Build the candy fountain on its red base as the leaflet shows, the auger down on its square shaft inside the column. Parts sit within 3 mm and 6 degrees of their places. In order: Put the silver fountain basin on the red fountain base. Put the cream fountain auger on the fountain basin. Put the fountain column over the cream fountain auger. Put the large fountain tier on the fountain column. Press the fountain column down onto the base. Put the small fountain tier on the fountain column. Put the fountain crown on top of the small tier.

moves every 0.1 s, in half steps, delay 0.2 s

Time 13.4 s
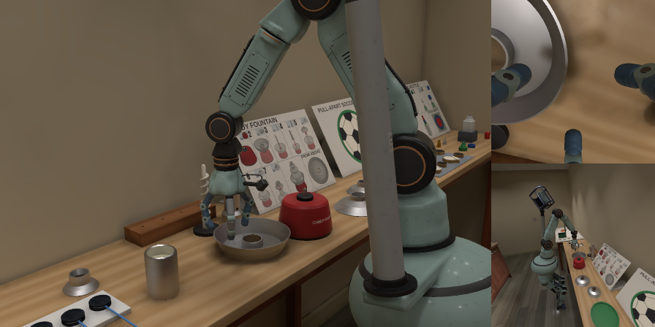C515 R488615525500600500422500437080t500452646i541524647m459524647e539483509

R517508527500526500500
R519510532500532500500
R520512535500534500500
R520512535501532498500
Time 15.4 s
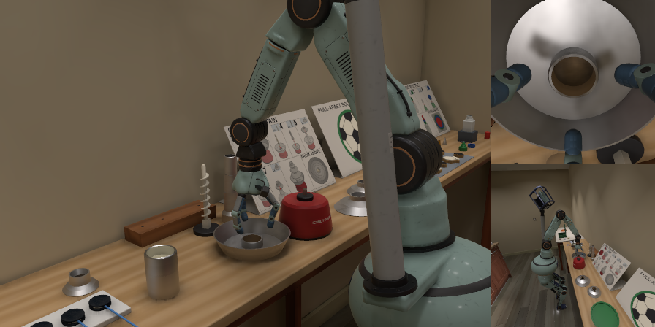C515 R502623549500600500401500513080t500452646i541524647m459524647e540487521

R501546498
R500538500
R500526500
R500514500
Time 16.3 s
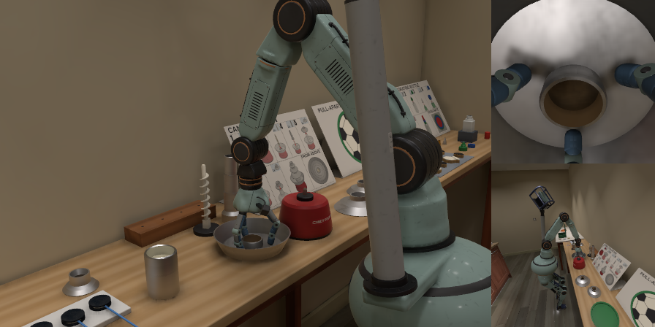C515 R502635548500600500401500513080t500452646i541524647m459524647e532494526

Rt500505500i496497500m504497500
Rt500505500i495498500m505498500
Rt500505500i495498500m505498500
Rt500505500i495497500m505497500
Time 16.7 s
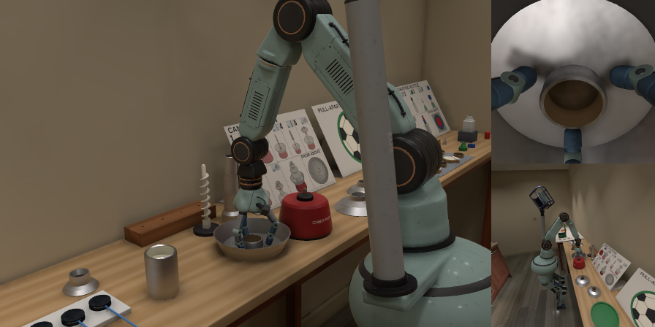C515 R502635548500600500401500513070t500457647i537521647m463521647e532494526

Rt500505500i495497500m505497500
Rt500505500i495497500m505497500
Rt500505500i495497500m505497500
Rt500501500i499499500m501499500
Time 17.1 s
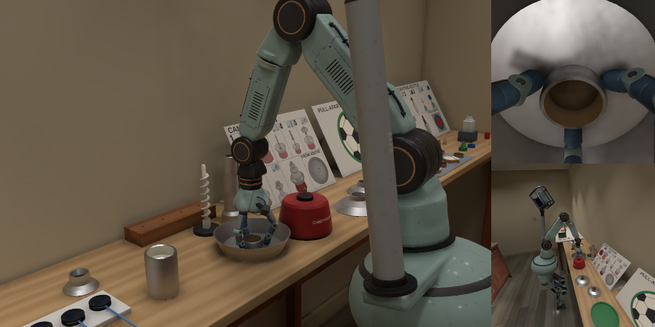C515 R502635548500600500401500513057t500464647i531518647m468518647e532494526

Rt500513496i483490493m517490493
Rt500526489i468481482m533481482
R500498500t500535482i458476471m542476471
R500484500t500534483i459477473m541476472
R500466500
R500442500
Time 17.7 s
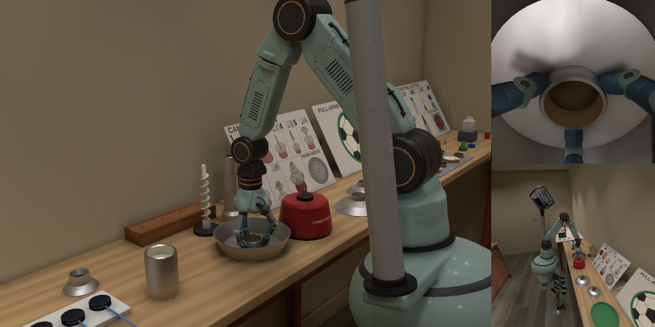C515 R502634548500600500401500513050t500467646i528516646m471518646e532494526

R500420500
R502404501
R506400502
R521404511500498500500
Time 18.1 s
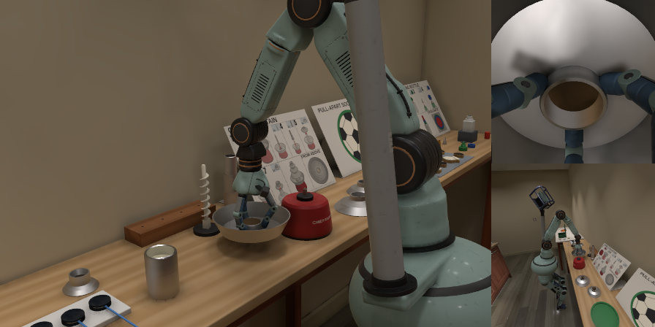C515 R502620549500600500401500513050t500468645i528517646m471518646e540487521

R541414522500496500500
R564440534498494499500
R579470543499494497500
R588492549501494498500
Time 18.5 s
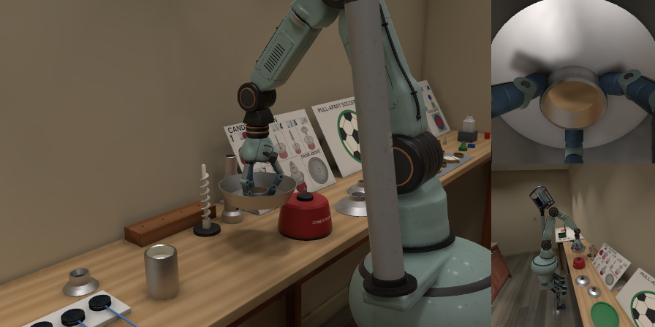C515 R509600552499600500401499511050t500468645i528517646m471518646e554478511

R589504547501492498500
R583508545501492498500
R571508537501494498500
R552506527501496498500
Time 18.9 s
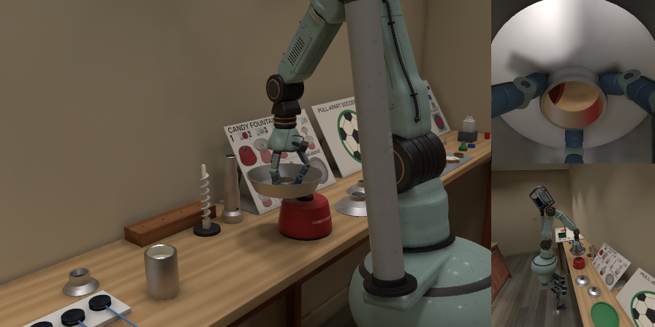C515 R527599562499600500400499505050t500468645i528517646m471518646e561476510

R532502516
R516500509t500532484m540474472
hold
hold
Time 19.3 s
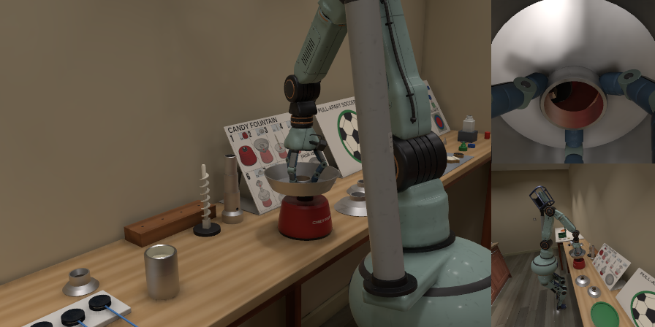C515 R537600568500600500400500503050t500468645i528517646m471518646e563476512

R500500500
R502500501
R506506511
R510512522
R512520527
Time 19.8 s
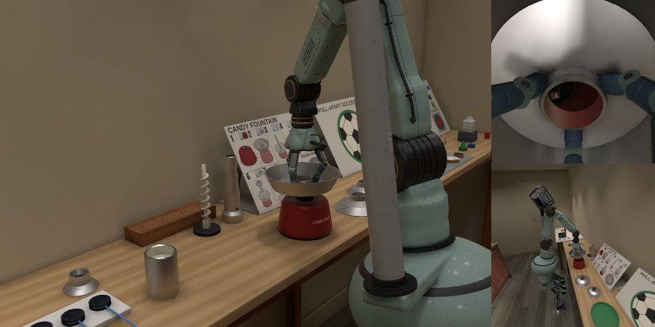C515 R538600568500600500400500503050t500468645i528517646m471517646e563476512

R512524527502500501500
R508524517
R502520505
R500520500
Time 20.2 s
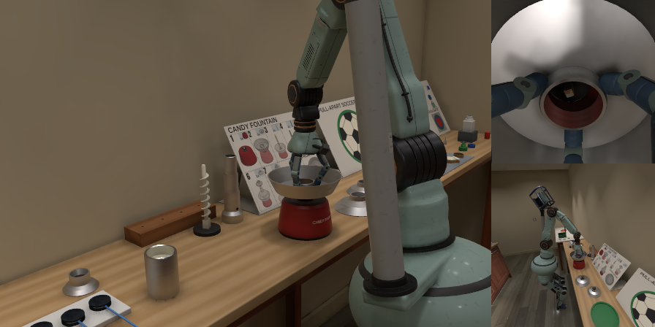C515 R540605573500600500400500503050t500468645i528517646m471517646e561478518

R501520498
R501518498
R500514500
R500508500
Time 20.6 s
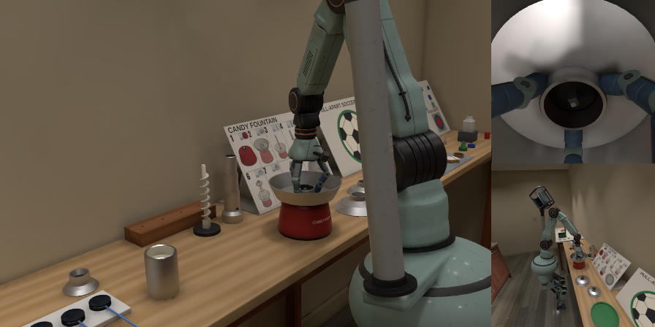C515 R540610574500600501400500503050t500468645i528517646m471517646e559480522

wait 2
Rt500517494i477487490m523485490
Rt500499500i499500500m501500500
R500500500t500498500i502501500m498501500
R500496500t500496500i503502500m497502500
R500482500t500491500i509505500m492504500
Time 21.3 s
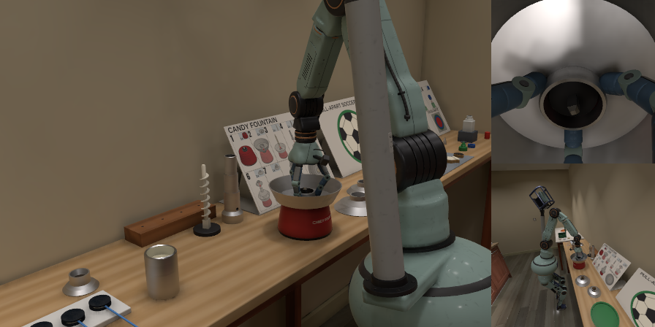C515 R540611574500600501400500503053t500466646i529517646m469518646e559480523

R498466499t500490500i510505500m492505500
R489446500502498501500t500493501i507503500m495503500
R474432500505494504500
R446440499509490508500
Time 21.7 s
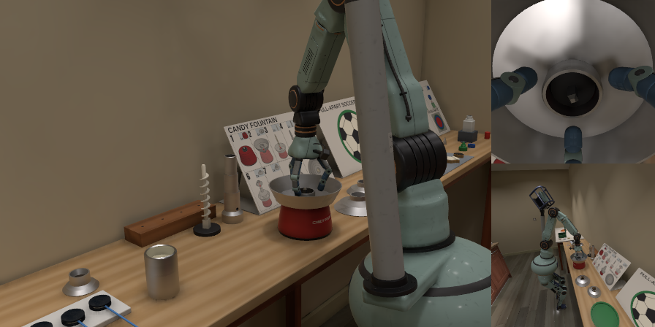C515 R540606574500600501400500503072t500456646i538522646m462522646e560479520

R418458497513486510500
R404466500515484511500
R400468500517484512500
R400470500513484510500
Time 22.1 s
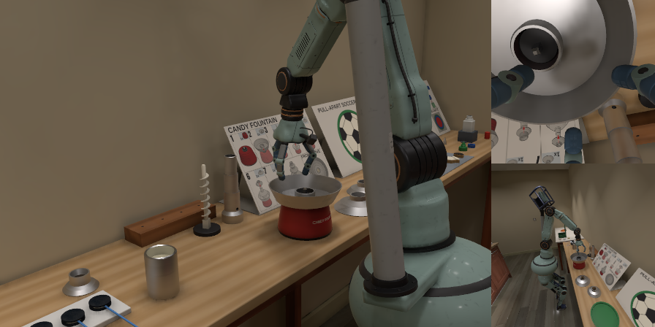C515 R526594574493599509400494494074t500454647i539522646m461523646e562476511

R402470501508482508500
R400470500503482503500
R399470502500484500500
R397472501494484493500
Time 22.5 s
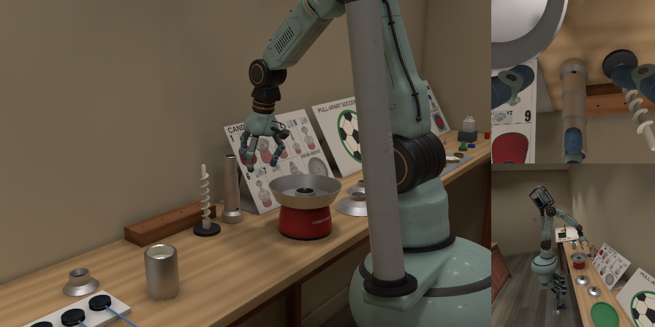C515 R504587574486598516403490480074t500454647i539522646m461523646e560476510

R397470501490482489500
R401470503488482488500
R403474502486484487500
R415492500488486488500
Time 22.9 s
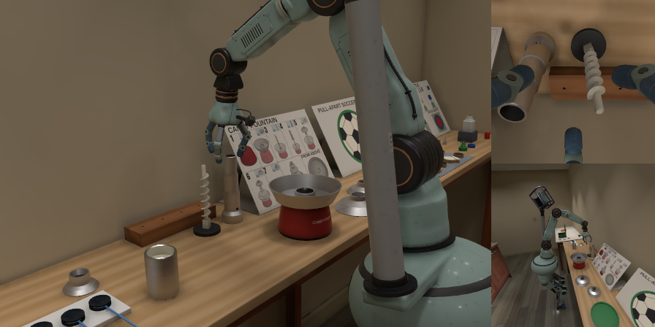C515 R481580574492599509405495468074t500454647i539522646m461523646e549481516

R432512501491488490500
R462524503493494495500
R488526502
R500516500
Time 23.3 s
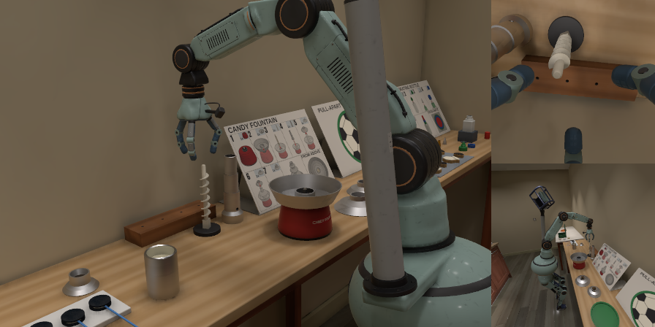C515 R464580573500600501409501459074t500454647i539522646m461523646e533492524

hold
R500502500
hold
R504500502t500506500i495497500m505497500
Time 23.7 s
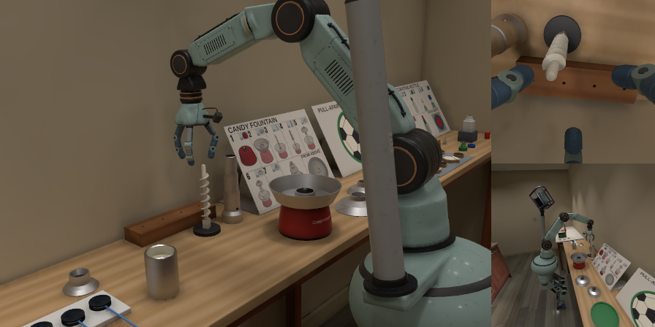C515 R464583573500600500409500459074t500454647i539522646m461523646e531494525

R514504508t500512500i490494500m510494500
R522510514t500512500i490494500m510494500
R523522512t500512500i490494500m510494500
R518532510t500504499i496498499m504497499
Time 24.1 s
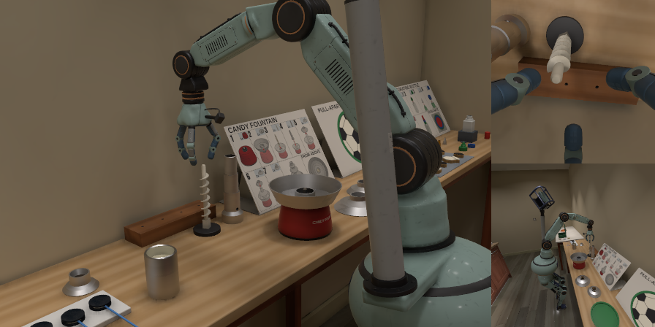C515 R466584575500600500409500459059t500463647i533519646m467519647e532494526

R510534507t500515495i482490493m518489493
R504530502t500503500i497498500m503498500
R501518498t500499501m500500501
Rt500510497i488494496m512493495
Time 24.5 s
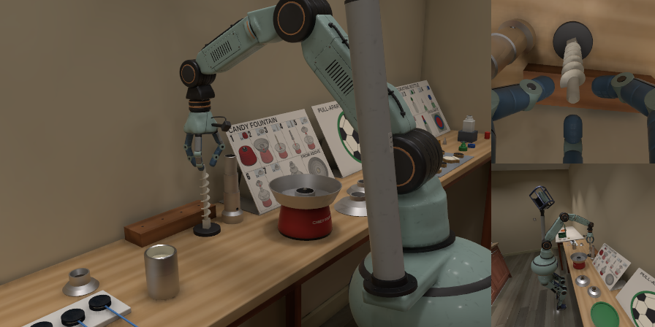C515 R469590576500600500409500459029t500477644i520511643m481511643e532494527

Rt500498501i502501502m498502502
hold
Rt500499502i501501503m498501503
Rt500503501i497499501
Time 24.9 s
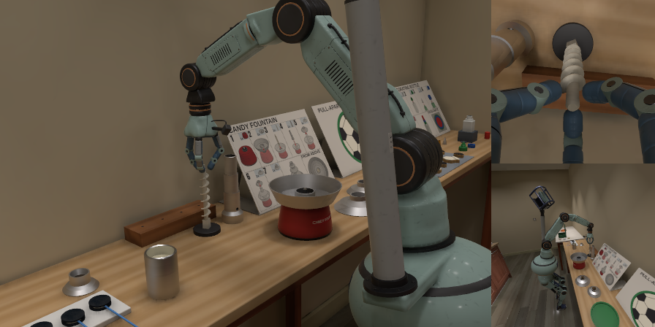C515 R469591576500600500409500459026t500478645i518510645m483510645e532494527

Rt500504500i496498500m504497500
Rt500505500i496497500m504498500
Rt500505500i496497500m504498500
Rt500505500i496497500m504498500
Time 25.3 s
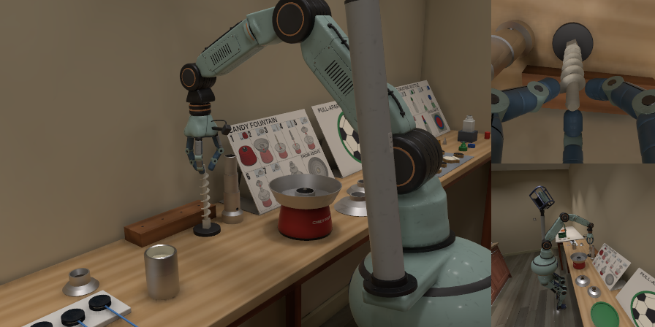C515 R469591576500600500409500459025t500479647i517510647m483510646e532494527

Rt500505500i495497500m504498500
Rt500505500i495498500m504498500
Rt500505500i495497500m504498500
Rt500505500i495497500m504497500
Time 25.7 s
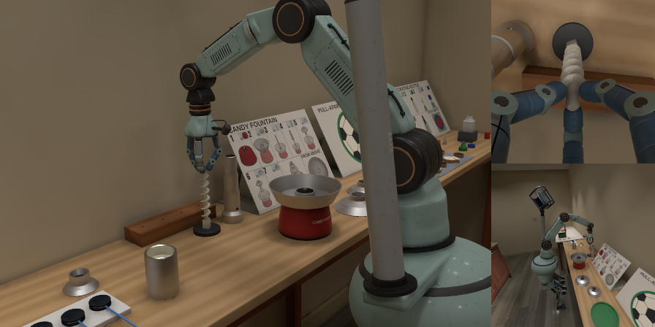C515 R469591576500600500409500459013t500486647i512507647m488507647e532494527

Rt500506497i491495495m508495496
Rt500518489i476486482m523486483
Rt500529479i465480466m535480467
Rt500531476i463479461m537479462
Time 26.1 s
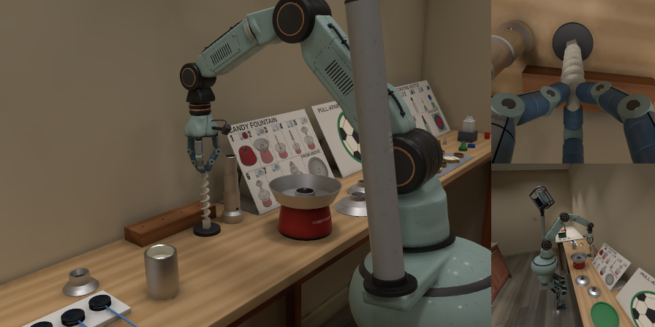C515 R469591576500600500409500459007t500488647i509506647m489506647e532494527

R500496500t500530477i464479462m536479463
R500484500i464479463
R500466500t500529478
R500442500
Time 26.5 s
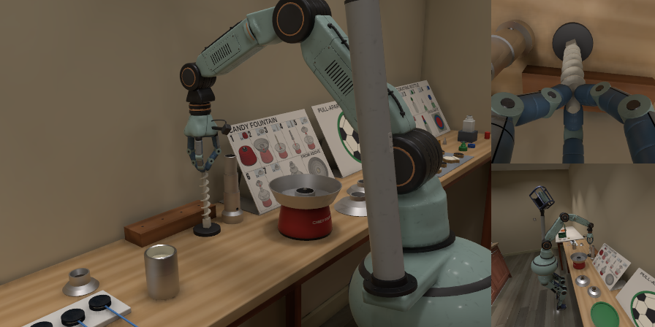C515 R469591576500600500409500459005t500490645i508505646m490506646e532494527

R503422499
R510408498500502500500
R524406495500504500500
R549416488500510500500
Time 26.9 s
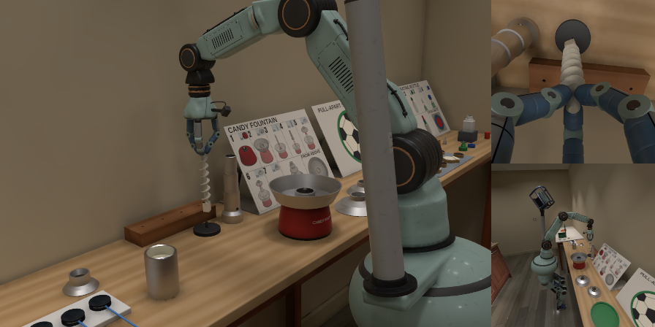C515 R469577576500600500409500459005t500490645i508505646m490506646e535491525

R571434483501514498500
R589454480499518497500
R596472479498520499500
R599480477500520500500
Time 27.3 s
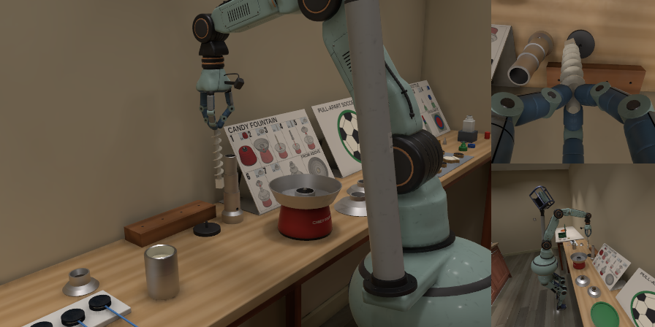C515 R482560573500600501405500467005t500490645i508505646m490506646e545483519

R602482476499520497500
R602482476499522497500
R600484476499522497500
R602484476499520497500
